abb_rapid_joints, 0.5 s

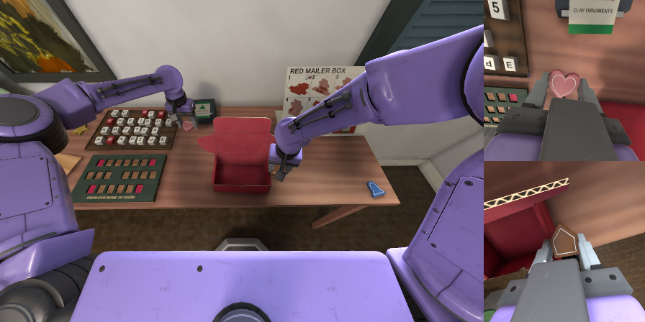R joints 158 -9 18 125 4 -32 41, 406 -135 849, 7 -2 -100, -15 -99 1, 49. L joints 111 32 54 74 -44 -82 51, 620 230 859, 7 -1 -100, -9 -100 0, 56. Torso joints 661. Base. Head 0 58. Camera 119 0 1363, 53 0 -85, 0 -100 0
T_ROB_R: MoveAbsJ [157.6,-8.5,18.2,125.4,3.6,-31.6,40.8], vmax, fine, tool0;
T_ROB_R: g_MoveTo 48.9;
T_ROB_L: MoveAbsJ [111.0,32.1,54.1,73.6,-43.6,-82.1,51.1], vmax, fine, tool0;
T_ROB_L: g_MoveTo 55.6;
Set_torso [661.3];
Set_base [0.0,0.0,0.0];
Set_head [0.0,58.1];

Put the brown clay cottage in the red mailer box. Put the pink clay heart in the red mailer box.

T_ROB_R: MoveAbsJ [144.4,-15.7,26.8,112.9,-6.7,-30.1,52.7], vmax, fine, tool0;
T_ROB_R: g_MoveTo 44.3;
T_ROB_L: MoveAbsJ [117.7,42.6,50.6,93.5,-50.1,-79.0,58.0], vmax, fine, tool0;
T_ROB_L: g_MoveTo 51.0;
Set_head [-0.2,58.0];
